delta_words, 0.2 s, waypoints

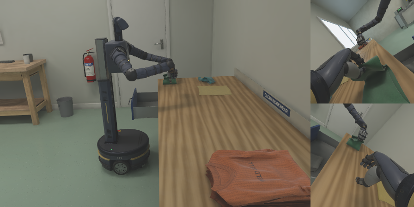R 110 553 2097, 5 95 30, 18 -30 94, 44, tips 15 18 125, 21 76 125, 4 76 126, -12 77 122, -28 79 109. L 114 593 2465, 1 77 -63, 1 63 77, 3, tips 15 -42 122, 21 -60 125, 5 -59 125, -13 -55 122, -28 -56 109. Base. Camera 1490, -2 34 94, 100 4 0

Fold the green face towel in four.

R right 0 open 1t500500500i500500500m500500500r500500500l500500500 L down 13 away 18 tipnear 3 close 3t502491497i500509497m500504498r500499499l500499500 B500500500
